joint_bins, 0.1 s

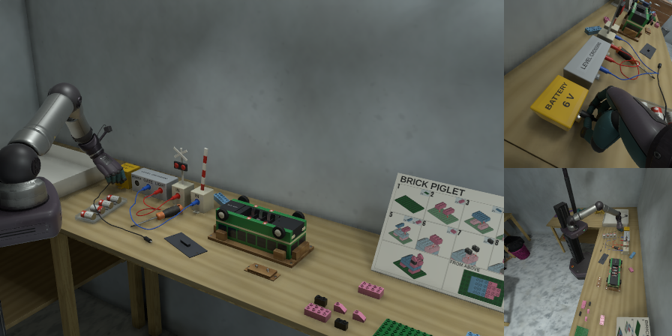R joints -59 75 15 54 -53 66 155, 418 540 31, 16 31 -94, 55 -82 -17, 0, tips 18 36 105, 18 58 108, 7 45 62, -10 43 56, -22 42 51. Torso joints 760. Base. Camera 28 -1599 943, 38 85 -37, 91 -41 0

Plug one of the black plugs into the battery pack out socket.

128 129 128 125 128 129 127 0 127 127 128 128 128 127 128 128 128 128 128 128 128 128 128 128 128 128 128
